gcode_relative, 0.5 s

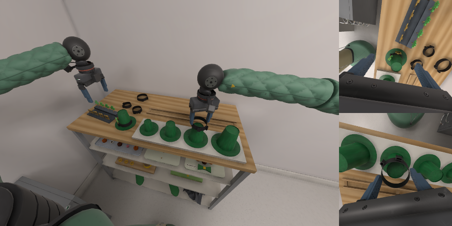R 551 -18 153, 0 0 -100, -42 91 0, 72. L 552 512 216, 1 0 -100, 100 0 1, 103. Base. Head 14 39. Camera 143 25 520, 74 19 -64, 25 -97 0

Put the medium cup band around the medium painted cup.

T1 G91 G1 X1.5 Y-0.2 Z-42.5 A0.0 B0.0 C0.0 S71.1
T2 G91 G1 X-0.4 Y0.0 Z0.2
